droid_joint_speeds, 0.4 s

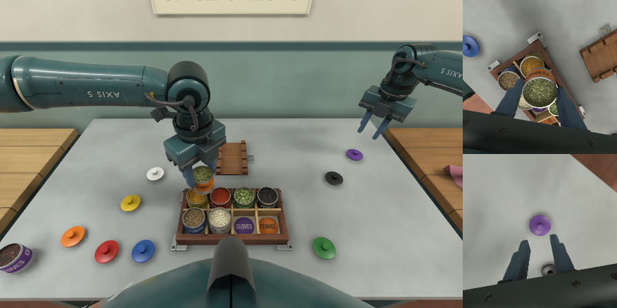R joints 95 43 -109 52 -77 80 -128, 587 -406 104, 0 0 -100, -70 -71 0, 32. L joints 97 28 -98 109 -86 83 -54, 401 65 136, 0 1 -100, 71 -70 0, 49. Torso joints 422. Base. Head 0 46. Camera 110 0 501, 70 0 -72, 0 -100 0

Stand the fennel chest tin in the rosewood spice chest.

[0.00, 0.00, 0.00, 0.00, 0.00, 0.00, 0.00, 0.71, -0.01, -0.64, 0.04, -0.18, 0.02, -0.01, 0.47, 0.64, 0.001, 0.000, 0.000, 0.000, 0.00, 0.00]
